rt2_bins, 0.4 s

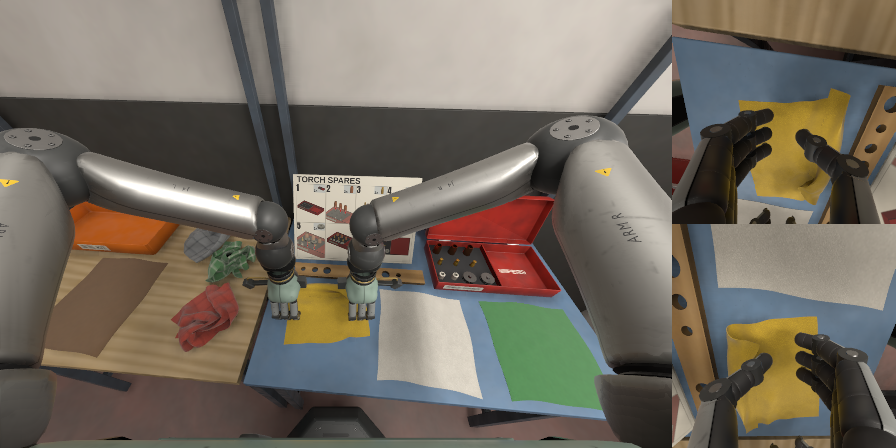R 414 -61 73, -3 0 -100, -100 -5 3, 26, tips 0 -23 145, 23 21 147, 0 21 147, -23 21 147. L 415 126 76, -3 0 -100, 100 -2 -3, 26, tips 0 22 145, 23 -21 147, 0 -21 147, -23 -21 146. Base. Head 0 45. Camera 137 1 672, 70 0 -71, 0 -100 0

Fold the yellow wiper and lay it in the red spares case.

0 115 126 120 128 125 134 203 128 128 128 128 128 128 128 128 128 128 128 128 111 125 118 128 125 133 201 128 128 128 128 128 128 128 128 128 128 128 128 128 128 128 128 128
